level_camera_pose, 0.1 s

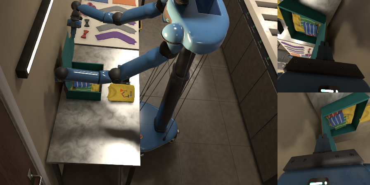R -327 1342 1532, -9 87 -49, 98 0 -18, 3. L -321 1343 1094, -11 86 49, -98 -1 -22, 2. Base. Camera 1653, 10 79 61, 99 -13 0
R418836633491587451598500482003 L420836524489586549402499478002 B500500500

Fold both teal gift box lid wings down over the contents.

R418836633490587451598500480003 L420836523488586549403500477003
